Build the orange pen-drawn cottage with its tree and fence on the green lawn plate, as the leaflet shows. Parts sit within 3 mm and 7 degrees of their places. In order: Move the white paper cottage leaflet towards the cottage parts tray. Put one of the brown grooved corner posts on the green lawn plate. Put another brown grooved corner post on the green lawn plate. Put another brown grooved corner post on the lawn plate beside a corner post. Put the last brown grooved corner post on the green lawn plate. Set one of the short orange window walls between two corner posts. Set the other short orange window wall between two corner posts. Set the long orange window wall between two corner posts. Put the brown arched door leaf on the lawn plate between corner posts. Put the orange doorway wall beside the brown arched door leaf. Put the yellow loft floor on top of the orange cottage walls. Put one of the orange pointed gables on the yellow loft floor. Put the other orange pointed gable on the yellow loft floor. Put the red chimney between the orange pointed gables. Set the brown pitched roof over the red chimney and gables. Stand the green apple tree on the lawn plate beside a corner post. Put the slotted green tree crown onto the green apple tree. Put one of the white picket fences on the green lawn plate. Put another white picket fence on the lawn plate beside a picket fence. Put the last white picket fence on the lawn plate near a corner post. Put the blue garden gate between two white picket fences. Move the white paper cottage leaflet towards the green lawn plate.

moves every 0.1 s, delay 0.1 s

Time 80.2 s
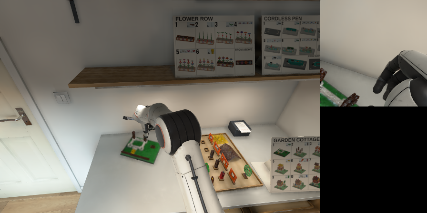C533 R485682441501600499522501598015t524541654i524592657m509562605r486557594l470556584e515570323

R535499490495484501500
R531499491495485502500
R530499492494486502500
R528499492494487502500
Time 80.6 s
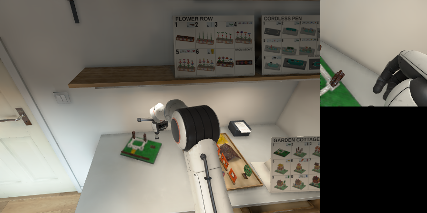C533 R499682436501600492499508600015t524541654i524592657m509562605r486557594l470556584e524564321

R527500492495486503500
R526500492495486503500
R528500492495485503500
R529500492495484504500
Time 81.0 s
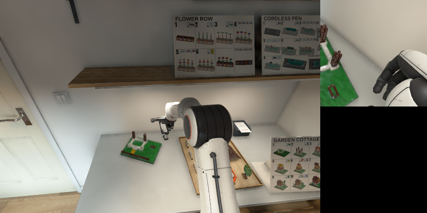C533 R512683432501599484474516595015t524541654i524592657m509562605r486557594l470556584e534564322

R530500491495482505500
R530500491496482505500
R529500491497483505500
R530500490497483505500
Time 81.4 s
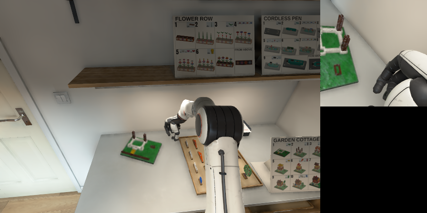C533 R523683429500598480451518585015t524541654i524592657m509562605r486557594l470556584e540566324

R529501490498482505500
R530501490499482505500
R530501489500482504500
R529500489500482504500
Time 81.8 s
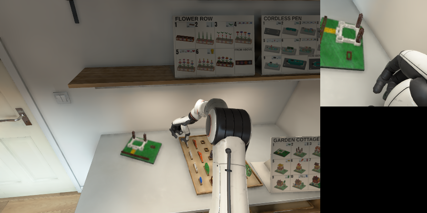C533 R537683425500598479427514566015t524541654i524592657m509562605r486557594l470556584e550571328

R530501489501482504500
R530501489502483504500
R530500488503483503500
R531500488503482503500
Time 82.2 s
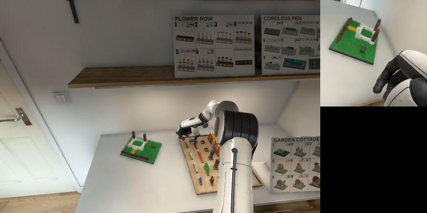C533 R548683421499599483412507548015t524541654i524592657m509562605r486557594l470556584e556574329

R531501487503482502500
R531501488504483502500
R533500487504483501500
R534501486504483501500
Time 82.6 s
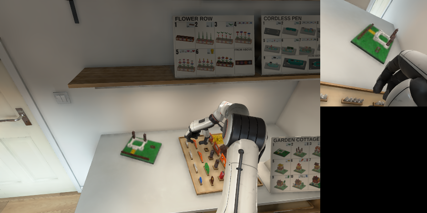C533 R562683417499600492403501523015t524541654i524592657m509562605r486557594l470556584e563578330

R534501486504483500500
R536501486503484500500
R532500488501487500500
R528501489501489499500
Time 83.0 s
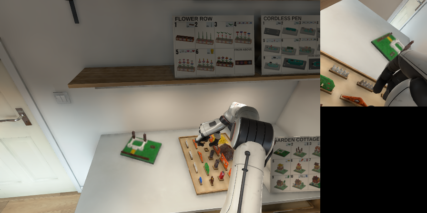C533 R577683412499600499400499499015t524541654i524592657m509562605r486557594l470556584e570582330

R520501492500492499500
R512500495499496499500
R506500497498498499500
R501499498499499499500
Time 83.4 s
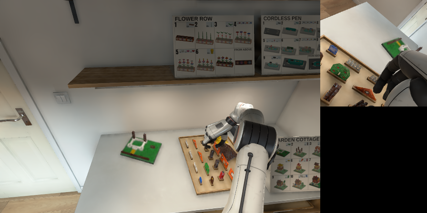C533 R585684410499600501401499488015t524541654i524592657m509562605r486557594l470556584e574585331

R499500498
hold
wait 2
R499499499
R498500499
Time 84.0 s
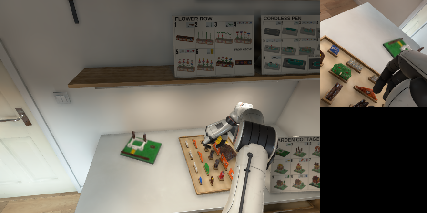C533 R585684409500600500401500488015t524541654i524592657m509562605r486557594l470556584e574586331

hold
hold
hold
R500501498
R500505497
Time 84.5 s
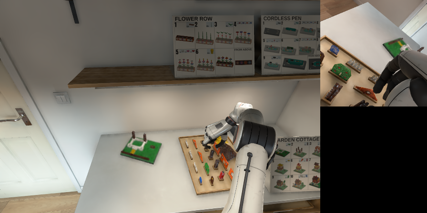C533 R585684409500600500401500488015t524541654i524592657m509562605r486557594l470556584e574586331

R500510497
R500515498
R500517498500501500500
R500516499
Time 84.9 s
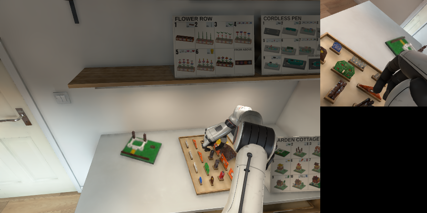C533 R585690409500600500401500488015t524541654i524592657m509562605r486557594l470556584e574587332

R500511499
R499507499
R499503499
hold
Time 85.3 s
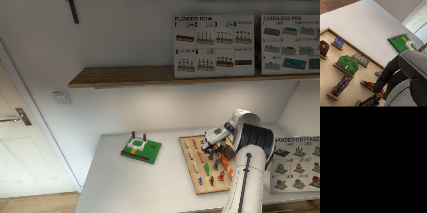C533 R585695408500600500401500489015t524541654i524592657m509562605r486557594l470556584e575590333

hold
Rt500503501i500497500
Rt500505500i500495500
Ri500495500
Ri501494500
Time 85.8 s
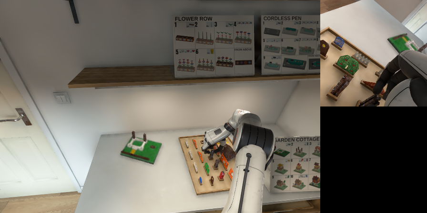C533 R585695408500600500401500489010t524544655i525589657m509562605r486557594l470556584e575590333

Rt501502500i501494499
Ri501494499
Rt500503500i500495500
Rt500503500i501495500
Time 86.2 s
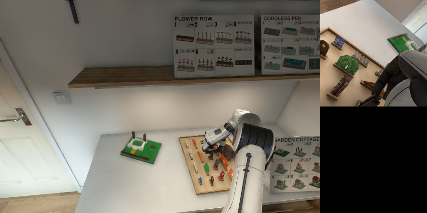C533 R585695408500600500401500489004t525547655i526583657m509562605r486557594l470556584e575590333

Rt500499500i500499500
R500499499t500502499i500498498m500500499r500500498l500500499
Rt501505497i501495496m500500495r500500496l500500496
Rt501507497i501494497r500500496l501500496
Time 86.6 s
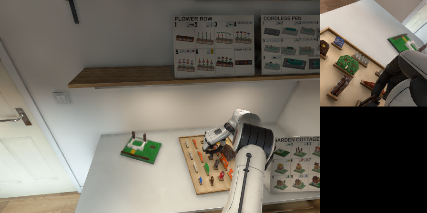C533 R585695408500600500401500489003t524547654i526581656m509562603r486557592l470556583e575590333

Rm500500495r500500496l501501496
Rt501507498i501493498m500500496r500500496l501501496
R499498499m500500496r500500496
R499495499t501508497i501493497m500500496r500501496l500501497
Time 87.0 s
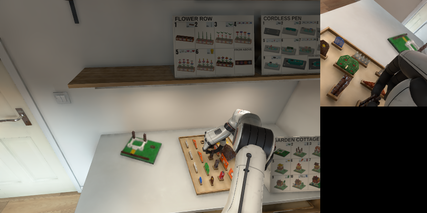C533 R585695408500600500401500489002t525548654i526580656m509562598r486557587l470557578e575590333

R499489499m500500496r500501496l500501497
R499481499m500500496r499501496l500501497
R497473500m500500496r499501496l500501497
R489467501500502500500
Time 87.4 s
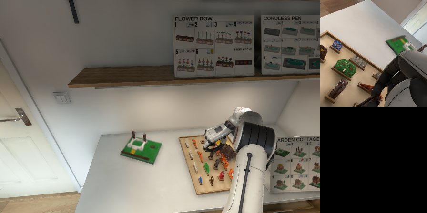C533 R584687409500600500401500489002t525548654i526580657m509562592r486558582l469558574e574586331

R479467502500503500500m500502498r500502498l500501498
R468471505500503500500
R460478507500503501500
R454485508500504501500m500501499r499502499
